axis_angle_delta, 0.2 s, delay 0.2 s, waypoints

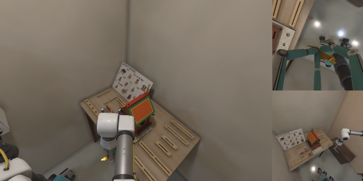R 296 -399 291, 1 1 -100, -90 43 0, 3, tips 0 -6 198, 12 6 199, -5 2 199. Base. Camera 69 -596 1037, 67 27 -69, 44 -90 7

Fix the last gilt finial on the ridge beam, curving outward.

position: 4.1 4.1 4.5; rotation: 0.50 -0.36 0.78 25.3; gripper: 0.0; thumb: 0.0 0.5 -0.2; index: -1.0 -0.6 -0.4; middle: 0.9 -0.4 -0.4
base: 0.0 0.0 -0.1
